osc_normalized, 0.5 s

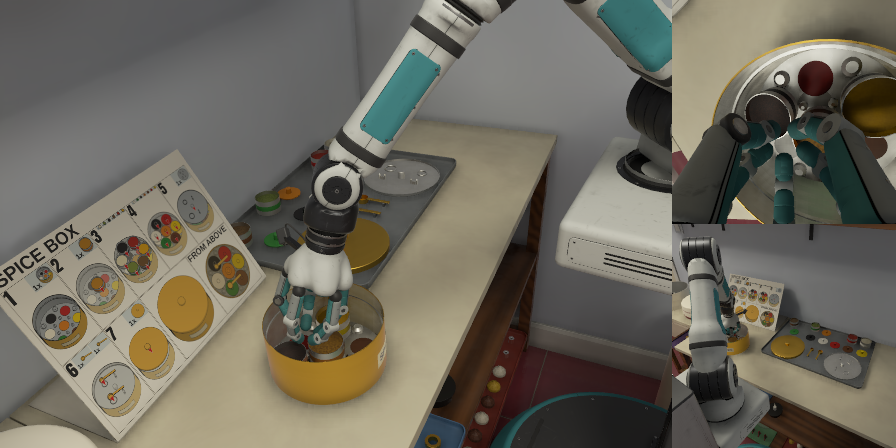R 471 436 79, 15 27 -95, -93 -28 -23, 22, tips 0 -19 147, 19 -6 147, 12 17 147, -11 15 146, -18 -6 147. Base. Camera 1 960 708, 51 -68 -53, -83 -55 -9

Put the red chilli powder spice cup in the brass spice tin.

[0.107, -0.312, 0.319, 0.013, -0.017, -0.120, 0.73, 0.000, 0.000, 0.000, 0.000, 0.000, 0.000, 0.000, 0.000, 0.000, 0.000, 0.000, 0.000, 0.000, 0.000, 0.000, 0.000, 0.000, 0.000]
